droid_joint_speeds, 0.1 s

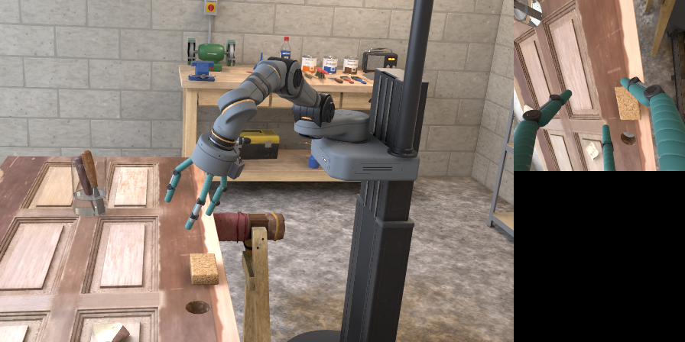R joints -28 -25 55 53 -46 81 -80, 586 425 1042, 34 -15 -93, -84 -49 -23, 109. Torso joints 842. Base. Camera 682 1789 1625, -18 -93 -32, -98 17 6

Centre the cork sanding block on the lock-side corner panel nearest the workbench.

[-0.16, 0.30, 0.35, -0.56, 0.90, 0.11, -0.56, 0.15, 0.000, 0.000, 0.000, 0.00]
